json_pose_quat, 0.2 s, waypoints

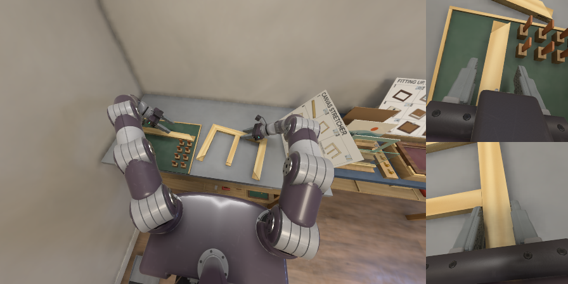R 578 -101 24, 15 75 -64, 98 -20 0, 40. L 508 343 97, -3 -71 -70, -100 2 2, 56. Base. Camera 15 13 740, 55 8 -83, 15 -99 0
{"right": {"position": [0.578, -0.101, 0.024], "rotation": [0.266, -0.703, -0.573, -0.327], "gripper": 0.040}, "left": {"position": [0.508, 0.343, 0.097], "rotation": [0.283, 0.646, -0.657, 0.266], "gripper": 0.056}, "base": [0.000, 0.000, 0.000]}

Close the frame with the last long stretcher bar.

{"right": {"rotation": [0.266, -0.703, -0.572, -0.328], "gripper": 0.029}, "left": {"position": [0.510, 0.349, 0.070], "rotation": [0.285, 0.633, -0.670, 0.263]}}
